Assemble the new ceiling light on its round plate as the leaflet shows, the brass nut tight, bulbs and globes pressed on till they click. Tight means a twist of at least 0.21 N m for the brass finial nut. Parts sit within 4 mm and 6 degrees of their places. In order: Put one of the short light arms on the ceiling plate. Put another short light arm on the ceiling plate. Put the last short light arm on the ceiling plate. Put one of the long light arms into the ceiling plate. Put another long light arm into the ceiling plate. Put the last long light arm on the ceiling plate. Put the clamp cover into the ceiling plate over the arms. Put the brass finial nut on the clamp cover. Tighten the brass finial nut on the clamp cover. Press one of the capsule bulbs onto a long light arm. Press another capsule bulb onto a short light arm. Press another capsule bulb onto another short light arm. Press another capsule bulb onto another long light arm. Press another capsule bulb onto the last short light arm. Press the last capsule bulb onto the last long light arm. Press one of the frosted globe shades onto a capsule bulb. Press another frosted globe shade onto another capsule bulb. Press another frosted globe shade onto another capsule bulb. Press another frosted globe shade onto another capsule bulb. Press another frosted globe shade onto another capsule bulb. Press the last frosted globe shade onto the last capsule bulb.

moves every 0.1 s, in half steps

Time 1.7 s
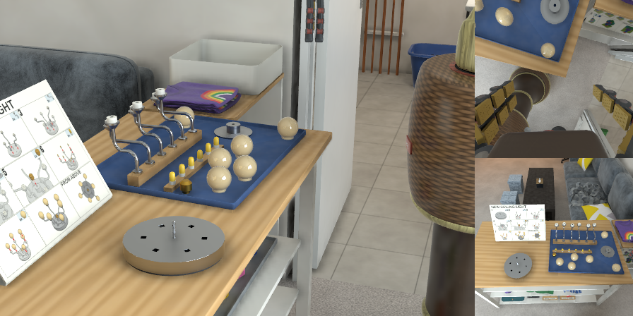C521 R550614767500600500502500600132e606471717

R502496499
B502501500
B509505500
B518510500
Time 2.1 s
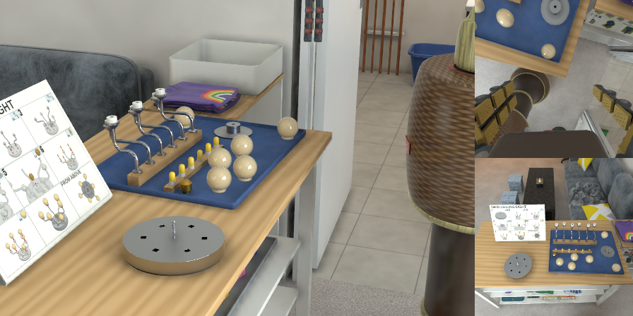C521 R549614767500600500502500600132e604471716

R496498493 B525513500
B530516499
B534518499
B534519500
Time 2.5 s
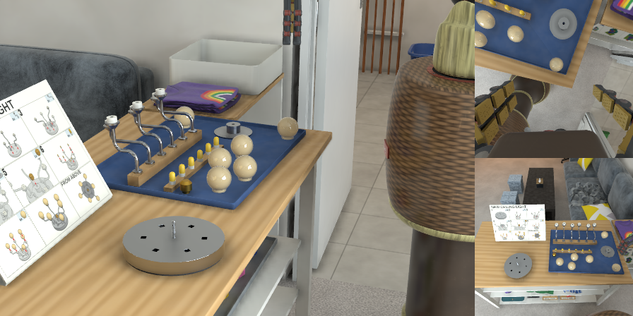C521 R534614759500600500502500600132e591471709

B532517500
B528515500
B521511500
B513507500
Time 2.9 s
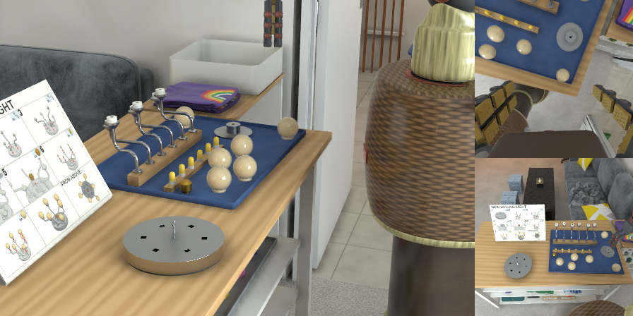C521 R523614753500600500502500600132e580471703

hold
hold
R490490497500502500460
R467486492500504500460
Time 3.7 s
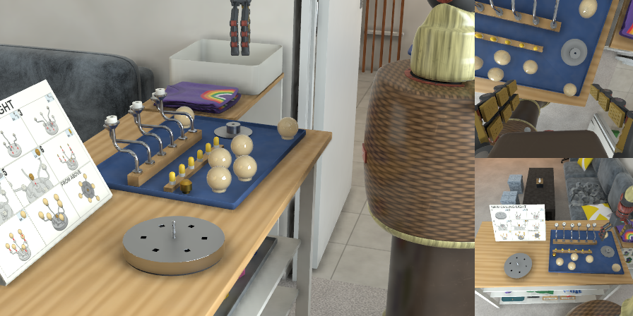C521 R502619749503600500513500599122e565478705

R400542478500520500460
R401542476500520500460
R399542475500520500460
R399542475498518499460
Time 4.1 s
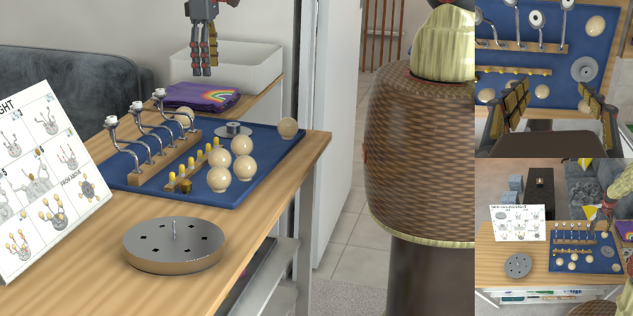C521 R479630744506600499528500596085e548491706

R406544480498514499460
R423548485499512502460
R455546490501508502460
R487538496501504502463
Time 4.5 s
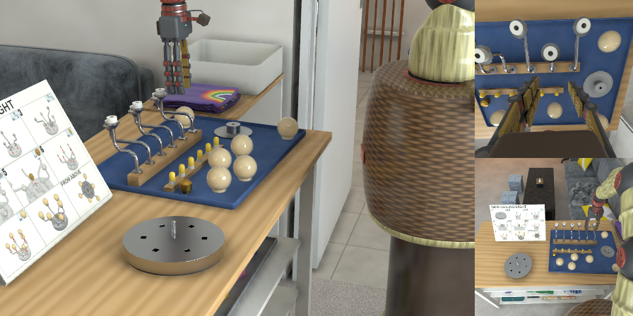C521 R465641741507600498535500594049e535504707

R502520499
hold
hold
hold
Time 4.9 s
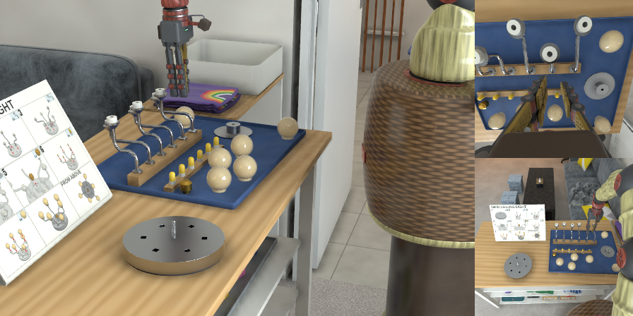C521 R465642742506600498536500593026e535506707

hold
hold
R501494496
hold
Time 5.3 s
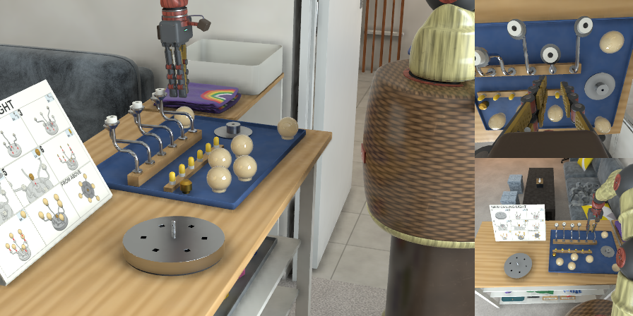C521 R465642741506600498536500593026e535506707

R503494497
hold
hold
R499514498
R494534498
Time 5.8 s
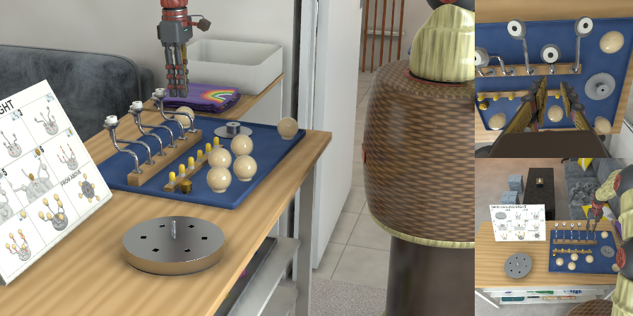C521 R465643741506600498536500593026e534507707

R492550498
R490552499
R499556498
R503554497501502502500
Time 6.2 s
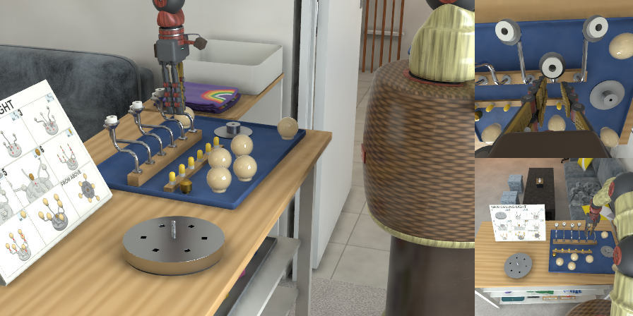C521 R463656741506600498536500593026e529516709

R506546495
R507534496
R505516497
R502504499
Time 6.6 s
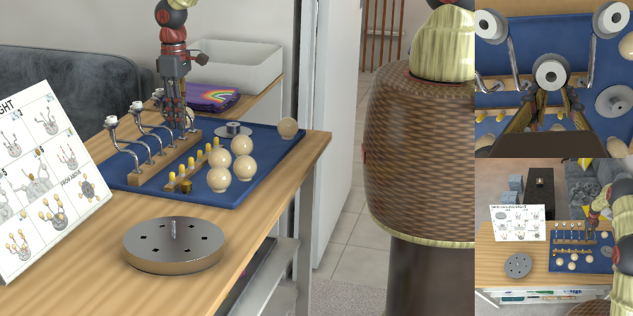C521 R464664741505600498536500593026e528521710

hold
hold
R501496498500500500474
hold
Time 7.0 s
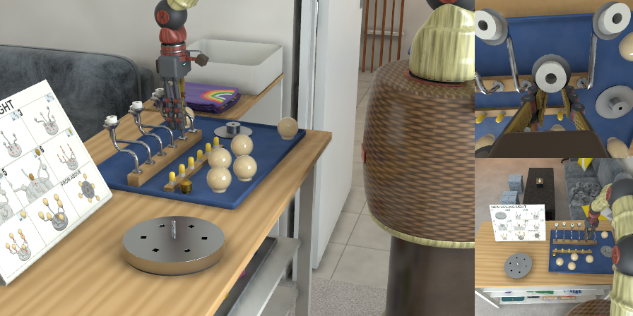C521 R463665741505600498536500593026e528521710

R501498498
hold
hold
R502494499
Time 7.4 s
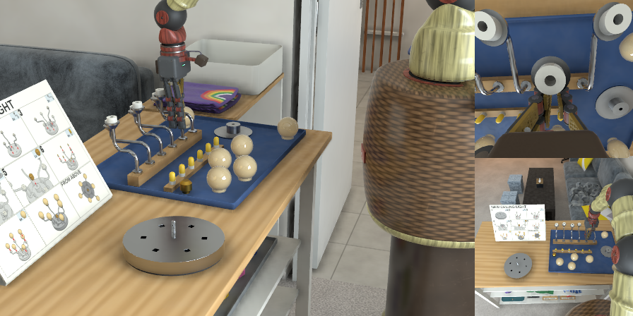C521 R463665741505600498536500593009e527521710

hold
R502492499
R501474498
R499450498
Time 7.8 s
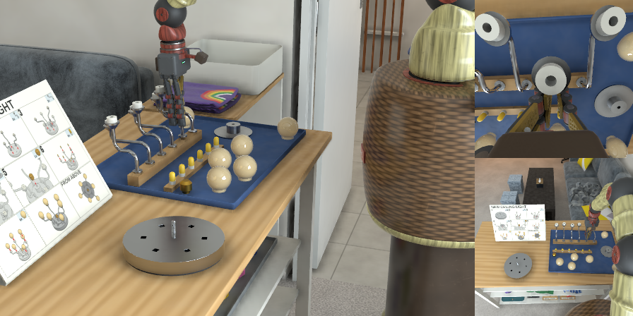C521 R463662741506600498536500593008e528520710

R499424498500504500500
R499410491500510500500
R502400465500518500500
R507400437500526500500
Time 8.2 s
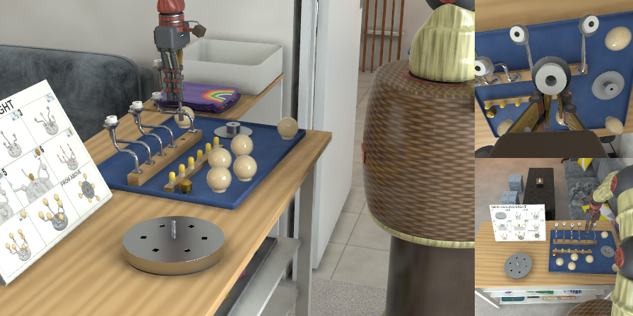C521 R463642737504600498546500589008e533508706

R511414409500532500500
R515434390500536500500
R517456377500538500500
R518468374500540500500
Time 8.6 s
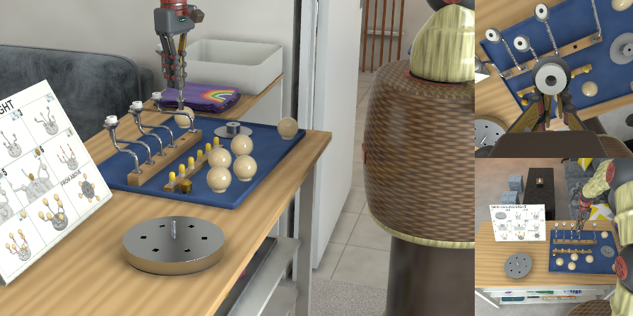C521 R465630713503600498568500573008e540493693

R520478372500544500500
R520484372500546500500
R520488372500548500500
R520488372500548500500
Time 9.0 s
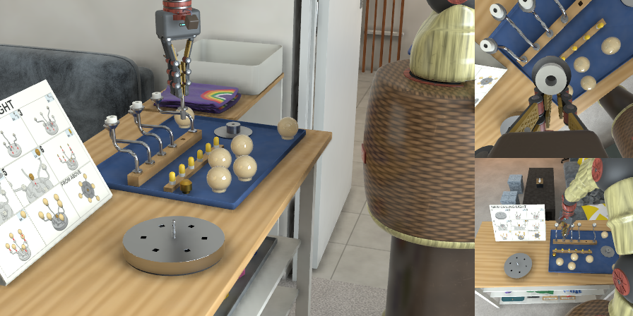C521 R469627685502600498589499545008e544486678

R520490372499548502500
R520488372499548502500
R520488374500550500500
R520490374500548500500
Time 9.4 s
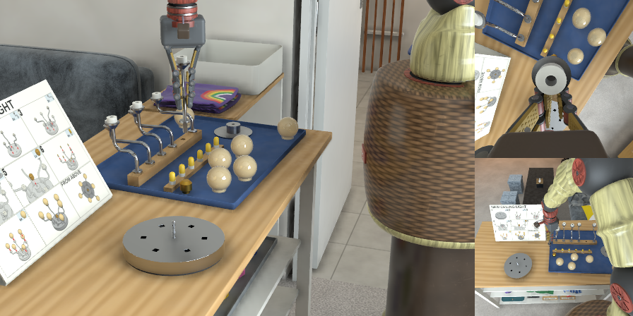C521 R473625657500600499600500510008e548482664

R520496374500546500500
R522502375500546500500
R521514377498544499500
R520528381498540499500
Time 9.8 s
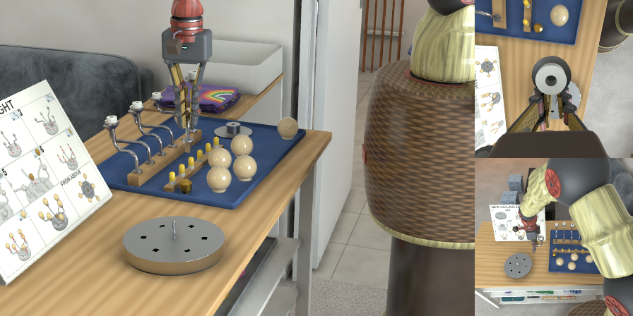C521 R478627630500600500597500476008e550483651

R518550395500536500500
R514572414500532500500
R510596447498528499500
R505604476498524501500
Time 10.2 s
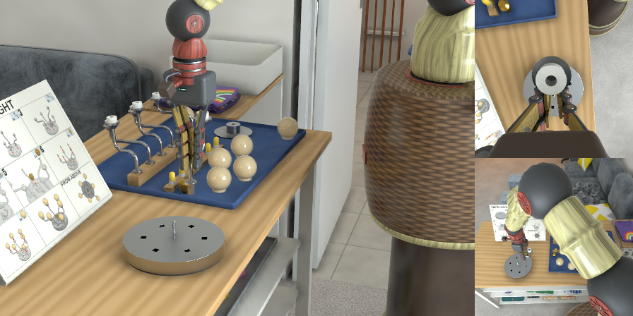C521 R480645613501600501589500454008e544493638

R503590497498516501500
R501560502499508502500
R503530505
hold
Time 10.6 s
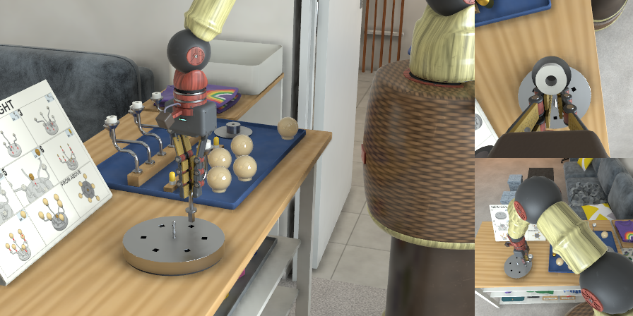C521 R480657613500600501586500449008e537502636

hold
hold
hold
hold
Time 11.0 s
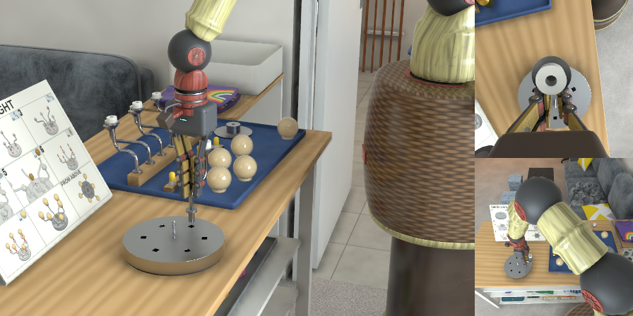C521 R480657613500600501586500449008e537502636

R501496504
R503496505
R503496505
hold
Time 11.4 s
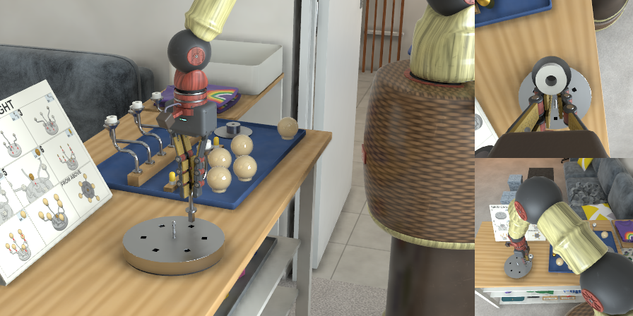C521 R480657614500600501586500450008e537502636

hold
hold
R502502501500502500500
R501508498
R501512498
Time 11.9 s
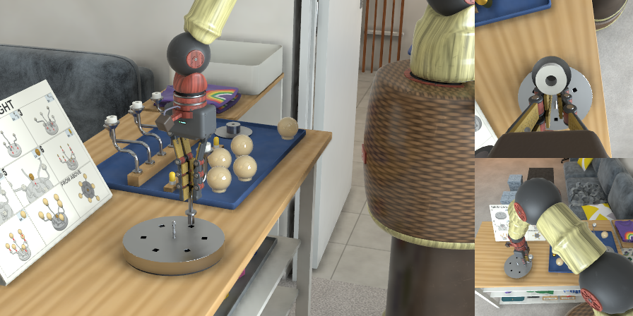C521 R480659613500600501586500449008e537503635

R502510501
R503510503
R503512503
R503516503
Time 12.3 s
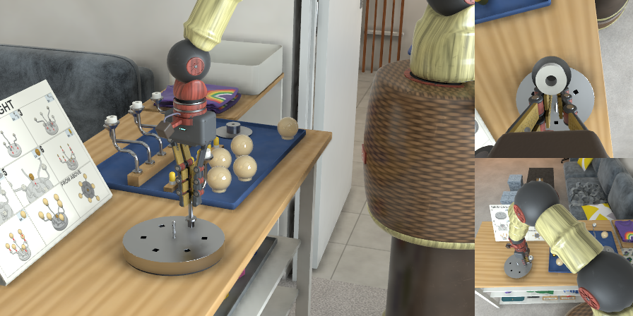C521 R480662613500600501586500449008e535505635

R501518502
R502514501
R502508501
R501502502
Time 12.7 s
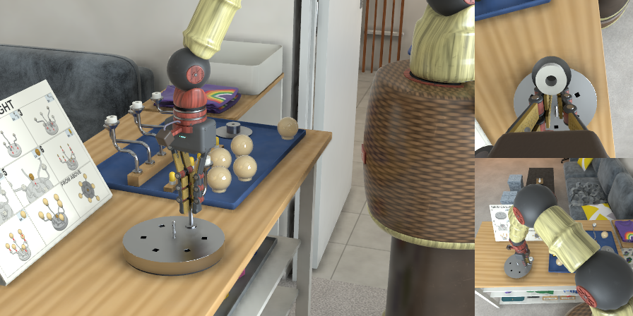C521 R480665613500600501586500449008e534508634

hold
hold
R502498501500500500518
R502496501
hold
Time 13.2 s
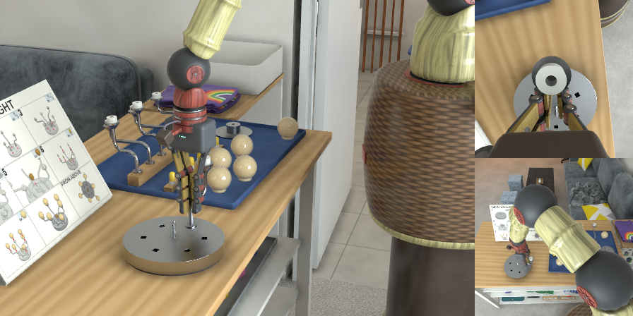C521 R480665613500600501586500449008e534508634

R504492501
R504472501
R503446503500498500500
R501412502498490501500
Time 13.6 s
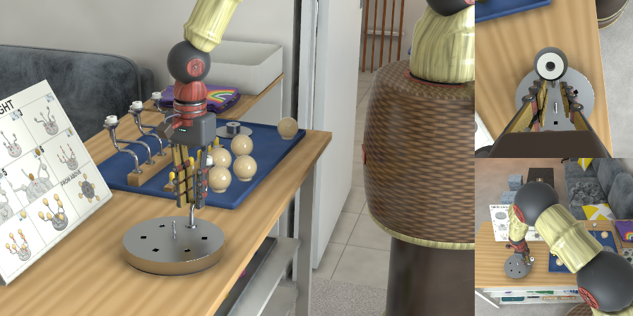C521 R479660613500600501586500449026e536504635

R503390505498480499500
R499382510500470500500
R497388524500464500500
R487410555498458499500
